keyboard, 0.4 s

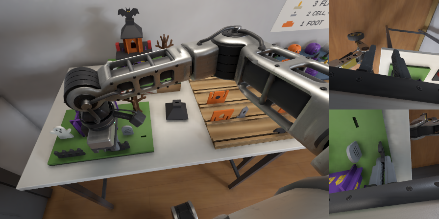R -139 389 196, 0 100 0, 14 0 -99, 5. L -468 271 84, 0 100 0, -4 0 100, 34. Base. Head -17 50. Camera 438, 0 77 64, 100 0 0

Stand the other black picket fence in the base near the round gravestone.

R> f6 x5
